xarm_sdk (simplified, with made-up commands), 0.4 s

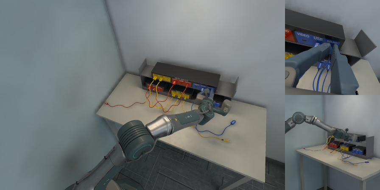R 795 -430 196, 94 -7 -35, -9 -100 -3, 8. Base. Camera 125 -372 945, 54 34 -77, 38 -91 -13
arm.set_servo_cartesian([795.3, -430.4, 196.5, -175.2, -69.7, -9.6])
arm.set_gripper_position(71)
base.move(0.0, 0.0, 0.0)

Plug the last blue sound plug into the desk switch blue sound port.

arm.set_servo_cartesian([811.5, -426.1, 198.4, -174.9, -69.9, -9.8])
arm.set_gripper_position(2)
base.move(-0.1, 0.0, 0.0)
